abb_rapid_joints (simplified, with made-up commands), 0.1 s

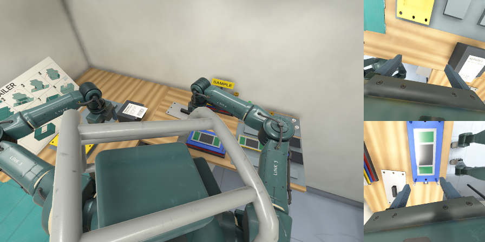R joints 98 11 -95 74 -83 89 -34, 514 -15 996, 1 -2 -100, -99 -11 -1, 75. L joints 122 78 -119 115 -83 90 -60, 381 372 998, 0 0 -100, 100 -9 0, 110. Torso joints 392. Base. Camera -26 -53 1654, 62 13 -77, 23 -97 2
T_ROB_R: MoveAbsJ [97.9,11.0,-95.1,73.8,-82.5,89.3,-33.9], v10, fine, tool0;
T_ROB_R: g_MoveTo 74.7;
T_ROB_L: MoveAbsJ [122.4,77.9,-118.7,114.8,-82.8,90.3,-60.2], v10, fine, tool0;
T_ROB_L: g_MoveTo 110.0;
Set_torso [391.9];
Set_base [0.0,0.0,0.0];

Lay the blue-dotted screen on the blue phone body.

T_ROB_R: MoveAbsJ [97.7,13.2,-95.3,75.7,-82.8,89.0,-34.1], v100, fine, tool0;
T_ROB_L: MoveAbsJ [122.1,79.5,-118.8,114.7,-83.8,90.4,-61.7], v80, fine, tool0;
Set_base [0.0,-0.1,0.0];
